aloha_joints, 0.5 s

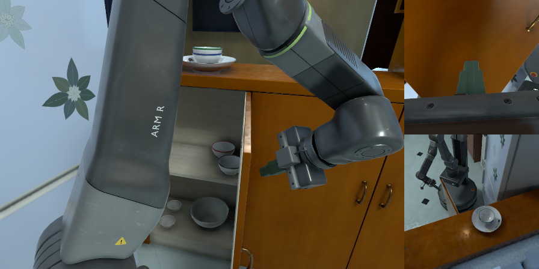R joints 6 26 94 46 79 -12, 436 74 333, -11 72 -69, -24 -69 -68, 0. Torso joints 232. Camera 72 -262 634, 46 78 -41, 86 -50 1
[0.103, 0.451, 1.646, 0.802, 1.379, -0.203, 0.00, 0.232]

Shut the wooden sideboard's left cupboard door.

[0.035, 0.394, 1.730, 0.818, 1.340, -0.211, 0.00, 0.232]
